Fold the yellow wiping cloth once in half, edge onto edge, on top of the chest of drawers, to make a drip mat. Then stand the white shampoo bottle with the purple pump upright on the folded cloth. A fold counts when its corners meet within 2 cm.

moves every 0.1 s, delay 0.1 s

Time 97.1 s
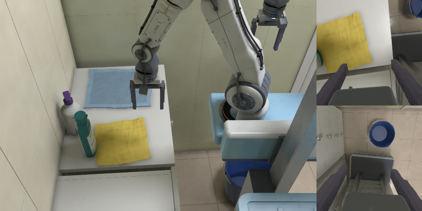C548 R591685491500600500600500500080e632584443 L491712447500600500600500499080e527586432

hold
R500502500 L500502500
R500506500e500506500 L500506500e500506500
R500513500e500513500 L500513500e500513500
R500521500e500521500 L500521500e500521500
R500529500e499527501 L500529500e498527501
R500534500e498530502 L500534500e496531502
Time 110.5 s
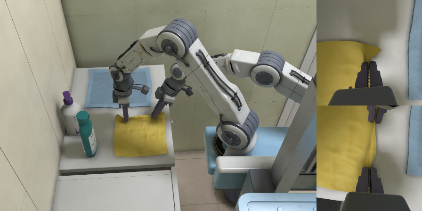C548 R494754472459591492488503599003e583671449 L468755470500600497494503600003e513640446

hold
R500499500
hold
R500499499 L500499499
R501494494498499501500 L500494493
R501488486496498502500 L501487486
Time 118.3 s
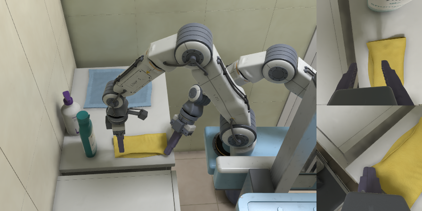C548 R507759432455580460431497572000e587658440 L468741429499600500491500600045e522628423

R500502501
R501496501
R501488501
R503478502
R504470504
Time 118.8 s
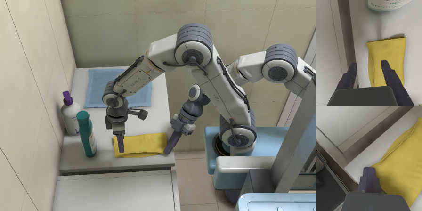C548 R507758432455580460431497572000e587658440 L468741429499600500491500600045e522628423

R505470505
R505475505
R504484504
hold
hold
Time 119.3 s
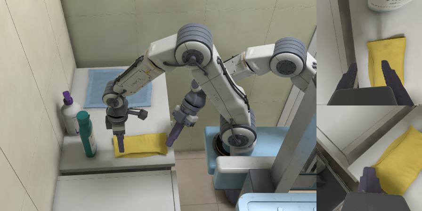C548 R509748434455580460431497572000e591652440 L468741429499600500491500600045e522628423

hold
hold
R504498503500501500510 L497495507500499501500
R507496506501501499516 L493489515500497502504
R514493512501502498500 L486480529500495503500
R518491516502503497512 L481473539499493505507
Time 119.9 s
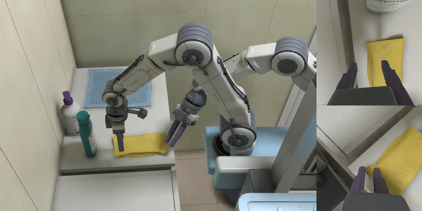C548 R510747435455580460431497572016e592651440 L467740431499600500490500600045e523628423

R523489520502503496500 L475468548499491507500
R525488523502504496511 L471466552498490509509
R525488523502504496500 L465468552498490513500
R524489522502504496507 L461473549497490517500
R522490519502503496500 L458479542495491520500
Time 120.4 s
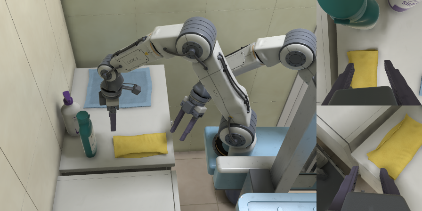C548 R517744442457583464434498575039e598645442 L458729447490599497479501598056e524628430

R519491516502502497506 L457485536495492522504
R516492515502502497500 L457489531494493523500
R515493513501502497506 L457491529494493523500
R514493512501502497500 L459493527493494522500
R513494511501502498500 L461494525493494521500
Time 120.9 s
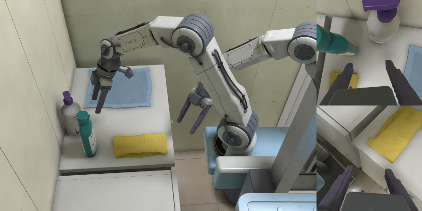C548 R524740448459585468437499577058e603641443 L442723461465593488469501595060e522631438

R511495509 L468495520494495518500
R508496507501501499500 L476496515496496514503
L485497510497498509500
R502499502500501499503
R501500501
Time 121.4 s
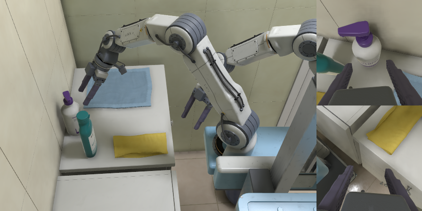C548 R528738452460586469438499579058e605639443 L430721468447582478463500593063e519636446

L499499501500500501500
hold
hold
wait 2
L495498492
L489496485501500499500
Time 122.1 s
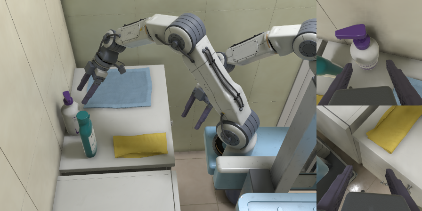C548 R529738452460587469439500579061e606639443 L429721469445580478463500593063e518636446

L480499481
L474503482501500499486
L472508485
L473509488
L481507492
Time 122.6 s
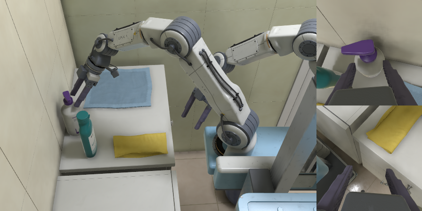C548 R529738452460587469439500579061e606639443 L423721463446581478463500593049e515638444

hold
L495501498
L498500499499500501460
L499500499499500500460
L500500499500500500490
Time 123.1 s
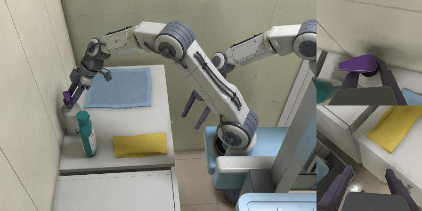C548 R529738452460587469439500579061e606639443 L418723461446581478463500593032e511641444

L500500499500500500490
L500499499500500500490
L501492500
L502484499
L504476499
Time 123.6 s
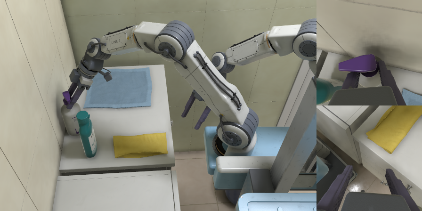C548 R529738452460587469439500579061e606639443 L418723461446581478463500593032e511641444

L506473499500500501500
L506478499
hold
hold
hold
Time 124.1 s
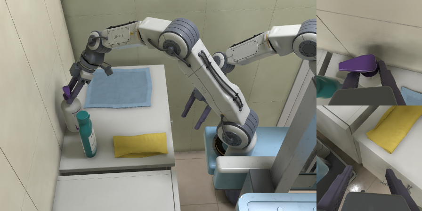C548 R529738452460587469439500579061e606639443 L419716461446581478463500593032e514637442

hold
L511497498
L522496497
L541494495
L555493493
